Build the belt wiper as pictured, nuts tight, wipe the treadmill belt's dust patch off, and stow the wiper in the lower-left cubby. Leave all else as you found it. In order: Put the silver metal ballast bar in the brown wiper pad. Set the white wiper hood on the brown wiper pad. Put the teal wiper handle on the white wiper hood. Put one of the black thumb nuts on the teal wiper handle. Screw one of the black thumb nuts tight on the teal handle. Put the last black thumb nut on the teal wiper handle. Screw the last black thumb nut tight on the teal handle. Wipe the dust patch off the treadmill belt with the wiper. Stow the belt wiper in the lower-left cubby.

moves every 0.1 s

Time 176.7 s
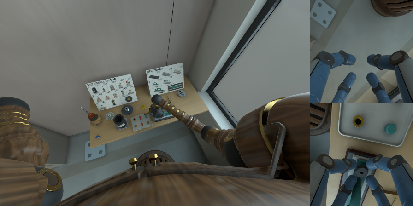C558 R502729359500600500522499598035t500473679i527500679m500528679r473500679e585663296 L354655198500600500598500518040t500530679i530500679m500471679r470500679e350591300 E490558

R501500499
hold
hold
hold
hold
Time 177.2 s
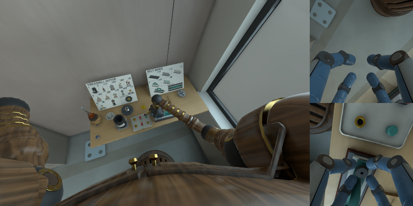C558 R502729359500600500521500598035t500473679i527500679m500528679r473500679e586663297 L354655198500600500598500518040t500530679i530500679m500471679r470500679e350591300 E490558

hold
hold
R502500500t500505500i496500500m500494499r506500499
hold
Rt500505500i496500500m500495500r505500500
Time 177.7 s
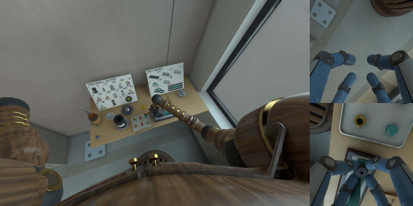C558 R502729359500600500521500598026t500477679i524500679m500523678r477500678e586663297 L354655198500600500598500518040t500530679i530500679m500471679r470500679e350591300 E490558

Rt500505500i495500500m500496500r504500500
Rt500505500m500496500r504500500
Rt500499500i495500500m500495500r505500500
R501502499t500501499i498500499m500498499r501500499
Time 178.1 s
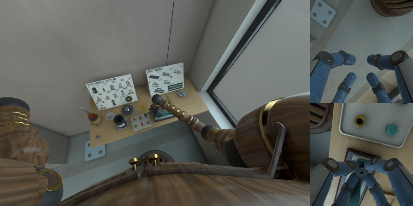C558 R502729359500600500521500598022t500479679i521500680m500521680r480500680e586663297 L354655198500600500598500518040t500530679i530500679m500471679r470500679e350591300 E490558

R501505499500502500500t500509495i488500493m500488493r511500493
R501505499500507500500t500518491i477500486m500478486r522500486
R501502499500513500500t500522487i471500481m500471481r529500481
R501502499500516500500e491505492
